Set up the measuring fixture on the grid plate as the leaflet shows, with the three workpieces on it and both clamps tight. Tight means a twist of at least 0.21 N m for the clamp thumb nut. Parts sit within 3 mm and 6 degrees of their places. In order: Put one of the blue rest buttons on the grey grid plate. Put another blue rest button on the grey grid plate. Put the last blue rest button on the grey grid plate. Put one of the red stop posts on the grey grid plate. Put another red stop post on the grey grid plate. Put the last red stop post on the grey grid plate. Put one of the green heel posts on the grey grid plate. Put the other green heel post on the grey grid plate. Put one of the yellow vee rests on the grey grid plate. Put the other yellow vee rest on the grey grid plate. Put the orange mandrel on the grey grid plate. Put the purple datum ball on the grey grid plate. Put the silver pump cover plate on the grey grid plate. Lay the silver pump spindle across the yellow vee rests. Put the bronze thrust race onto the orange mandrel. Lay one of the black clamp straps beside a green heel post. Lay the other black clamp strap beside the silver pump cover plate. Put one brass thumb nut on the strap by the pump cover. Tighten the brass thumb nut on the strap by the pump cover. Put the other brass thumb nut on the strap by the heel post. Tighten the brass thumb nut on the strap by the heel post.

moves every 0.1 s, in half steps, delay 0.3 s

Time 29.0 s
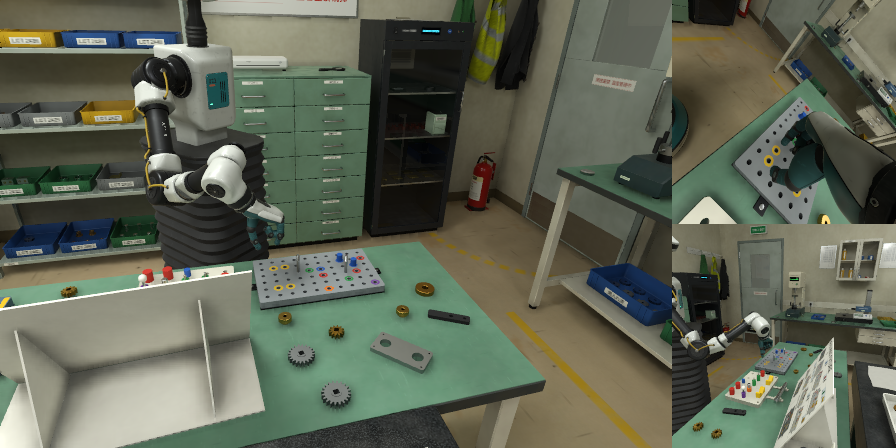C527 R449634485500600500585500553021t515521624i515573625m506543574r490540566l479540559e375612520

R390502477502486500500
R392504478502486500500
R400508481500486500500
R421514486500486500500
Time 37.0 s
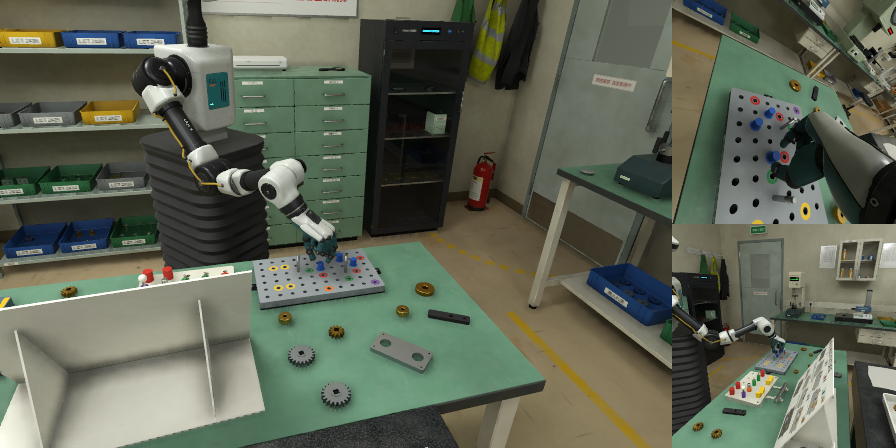C527 R489639485500600500597500475024t516520624i516574625m506543568r490542559l479540554e411611543

R400478469r500500502
R396488468l500500502
R396496468r500500502
R398500468t499500500l500500502
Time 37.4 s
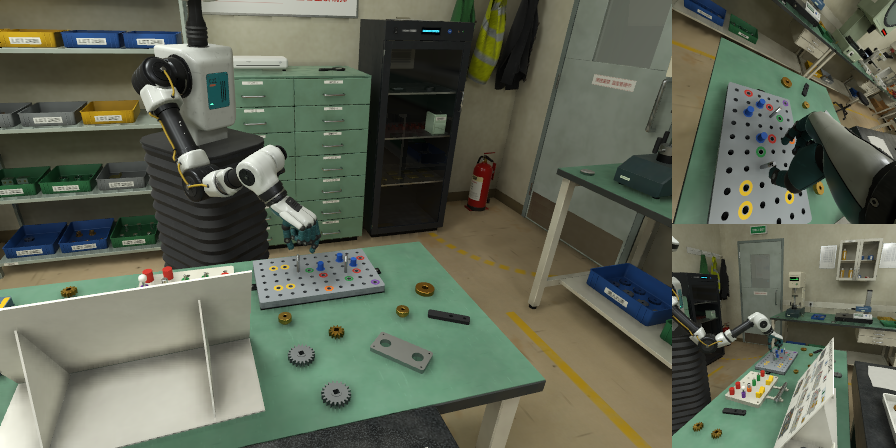C527 R474633480500600499597499475025t516519624i515575625m506543573r490541564l478539557e400615537

R398508468r500499501
R399514471r500499501l501500501
R405518472
R419520476
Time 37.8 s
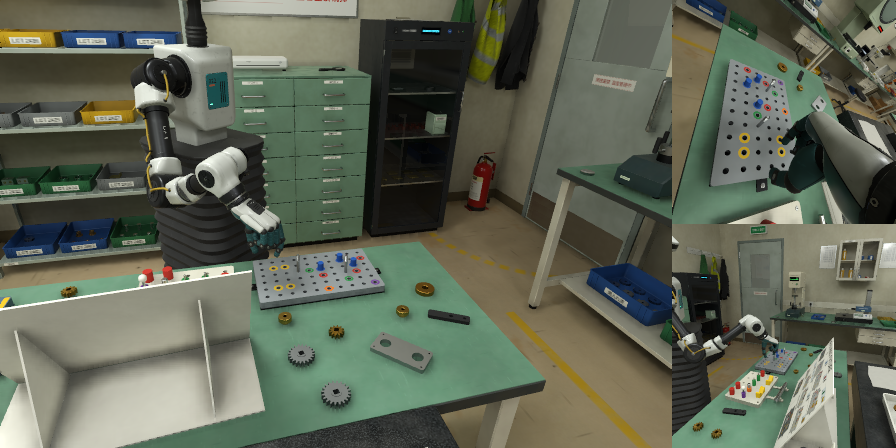C527 R451634473500600500597500475025t515518624i515575625m506543574r490540566l478539559e376617527

R440522483
R463522490
R482514495
R494504499
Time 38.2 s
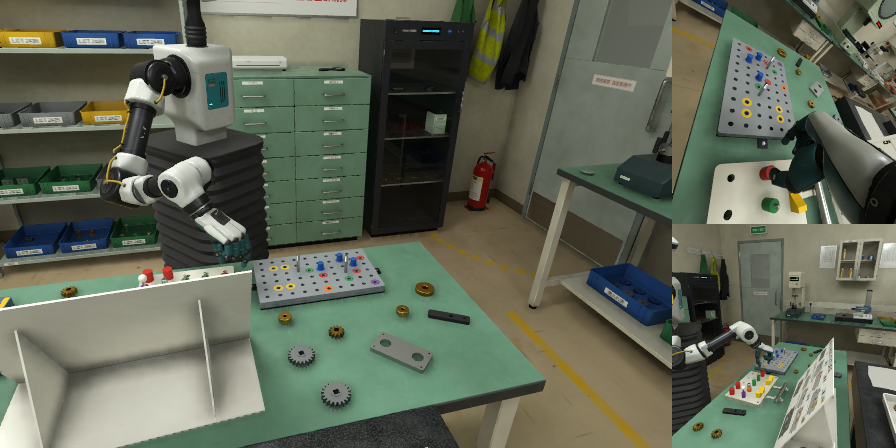C527 R436638468500600500597500475025t515518624i515575625m506543574r490540566l479539560e352610520

hold
hold
R500518502t500504500i500495500
R500536502
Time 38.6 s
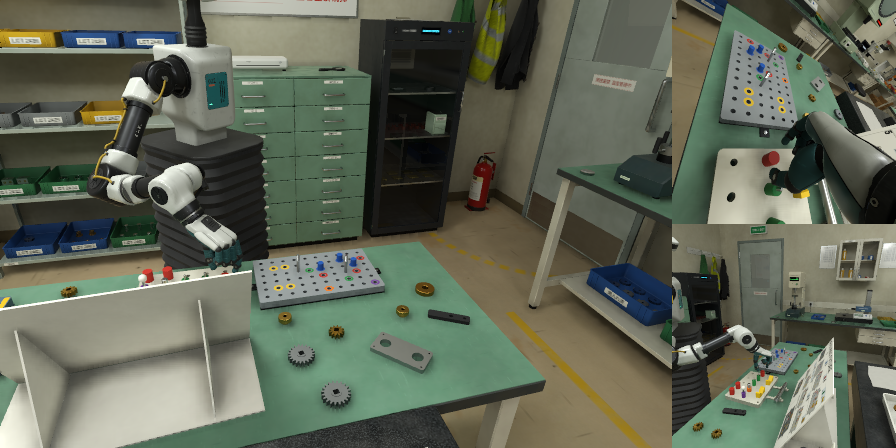C527 R434640467500600500597500475025t515518624i515575625m506543574r490540566l479539560e349609520

R500534502t500504500i500495500
R500518502t500503500i500495500
R502506502t500503500i500495500
Rt500503500i500495500
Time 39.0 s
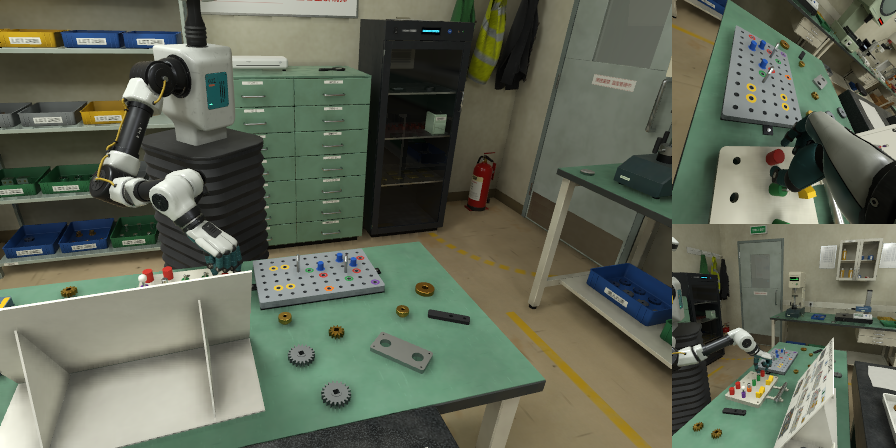C527 R434646467500600500597500475019t515522624i515570625m506543574r490540566l479539560e350611522

Rt500504500i500495500
Ri500495500
Rt500504500i500494500
Rt500504500i500499500
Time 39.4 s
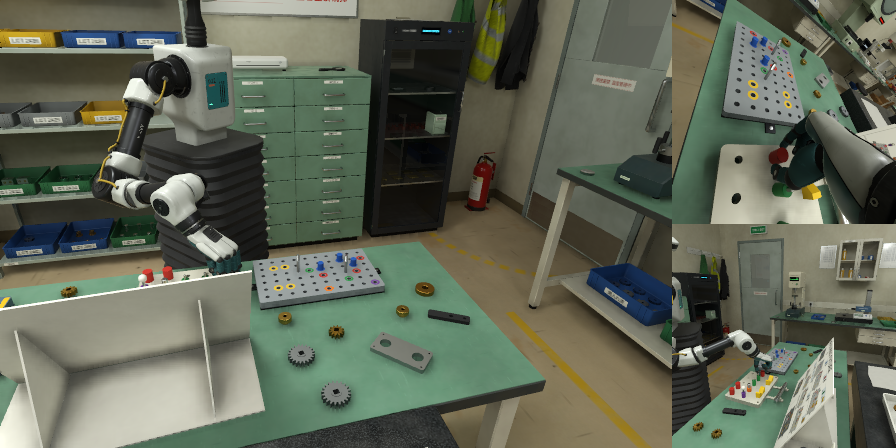C527 R434647467500600500597500475013t515526624i515564626m506543574r490540566l479539560e350612523

Rt500505499i501494498r500500499
Rt501511497i502487496m500500497r500500497l500500497
Rt502516495i503482493
R500488502i503484494m500500497r500500497
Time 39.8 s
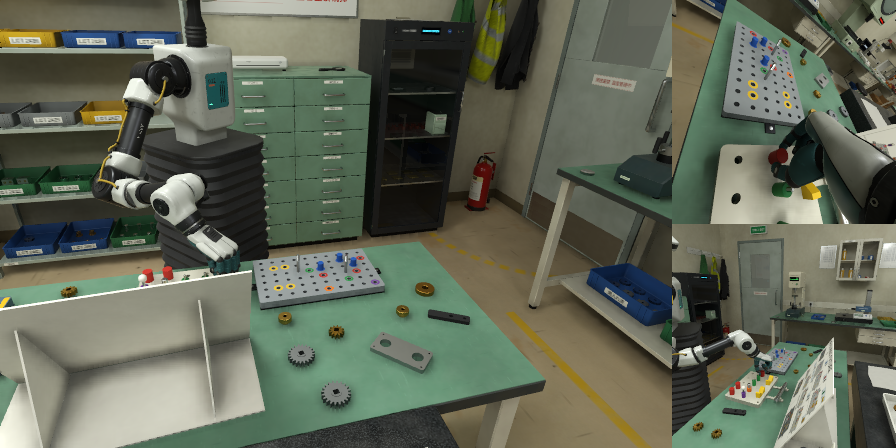C527 R434647467500600500597500475010t515528624i515562626m506543574r490540566l479539560e350612523

R500470502t502518495i503483494m500500497r500500497l501501498
R507450505m500500497l501501498
R521436511500498500500m500500497r500500497l500500498
R543436521500496500500m500500497l500500498
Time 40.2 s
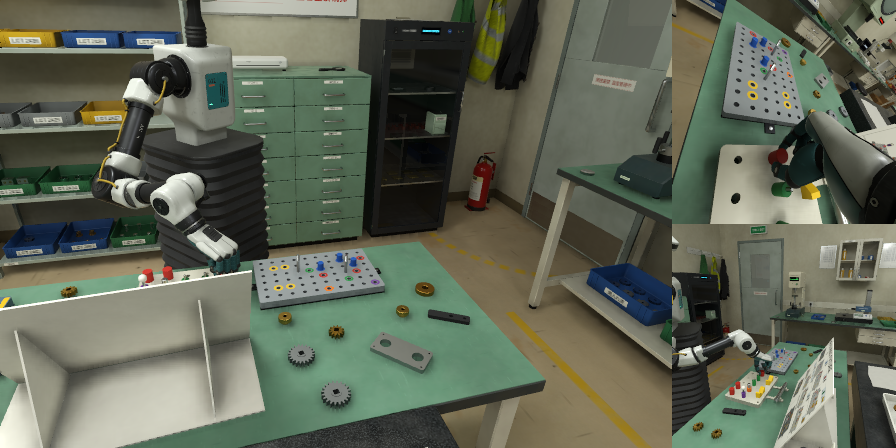C527 R434645467500600500597500475009t515528624i516560625m506543570r491540562l479540556e349611522

R570442531500496500500m500500497r500500497l500500498
R589454538500496502500
R599464541500494502500m500500497r499501498l500501498
R603474544500494500500
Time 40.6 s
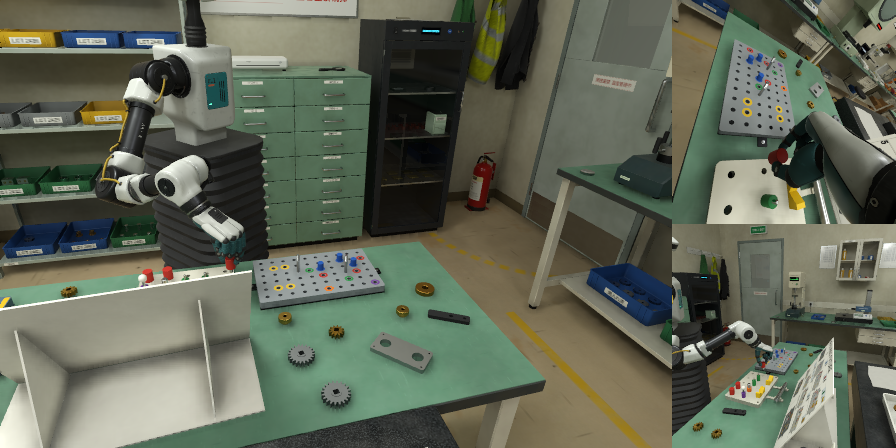C527 R442633471501600500597499477009t515528624i516560625m506544566r491540559l479540553e360613521

R603484544500494500500
R601488543m500502499r500502499l500501499
R601492543500496500500
R603496544500494500500
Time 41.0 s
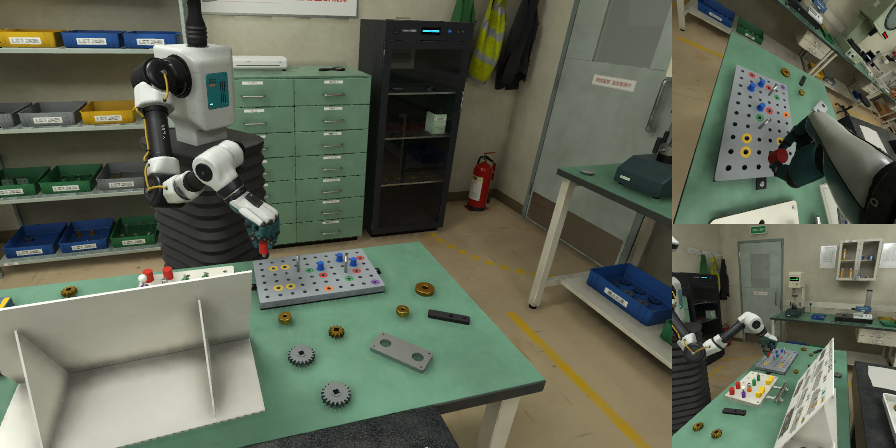C527 R465628480500600500598500481009t515528624i516560625m506544563r490541557l478541552e388616530

R603502544498494500500
R601506543498496500500
R601510543498496500500
R601512543498496500500
